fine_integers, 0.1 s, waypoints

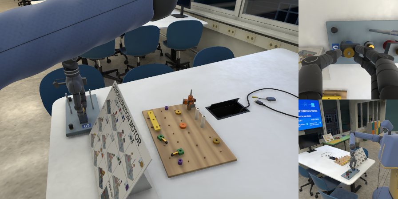R 607 -47 96, 0 0 -100, 70 71 0, 33, tips 0 -29 177, 15 28 178, -15 27 178. Base. Camera 123 -710 650, 71 43 -56, 51 -86 -1
60690,-4655,9583,11924,29037,35,3336,0,-2869,17663,1517,2752,17789,-1517,2682,17793,0,0,0

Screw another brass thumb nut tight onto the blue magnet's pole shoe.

60739,-4699,11001,11928,29036,33,3450,0,-2812,17660,1517,2747,17744,-1517,2717,17802,26,5,9
